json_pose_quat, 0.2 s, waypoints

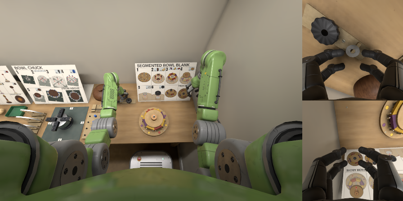R 483 -265 212, 0 0 -100, 0 100 0, 27, tips 18 -22 147, 18 21 147, -18 21 147, -18 -21 146. L 556 248 13, 3 2 -100, -58 81 0, 35, tips 18 26 130, 18 -25 130, -18 -25 131, -18 25 131. Base. Head 0 60. Camera 100 0 791, 49 0 -87, 0 -100 0
{"right": {"position": [0.483, -0.265, 0.212], "rotation": [0.002, 0.001, -1.000, 0.002], "gripper": 0.027, "thumb": [0.018, -0.022, 0.147], "index": [0.018, 0.021, 0.147], "middle": [-0.018, 0.021, 0.147], "ring": [-0.018, -0.021, 0.146]}, "left": {"position": [0.556, 0.248, 0.013], "rotation": [0.015, -0.305, 0.952, 0.005], "gripper": 0.035, "thumb": [0.018, 0.026, 0.130], "index": [0.018, -0.025, 0.130], "middle": [-0.018, -0.025, 0.131], "ring": [-0.018, 0.025, 0.131]}, "base": [0.000, 0.000, 0.000], "head": [0.000, 1.052]}

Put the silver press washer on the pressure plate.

{"right": {"thumb": [0.018, -0.021, 0.147], "middle": [-0.018, 0.022, 0.147]}, "left": {"gripper": 0.023, "thumb": [0.018, 0.019, 0.130], "index": [0.018, -0.017, 0.130], "middle": [-0.018, -0.017, 0.131], "ring": [-0.018, 0.017, 0.131]}}
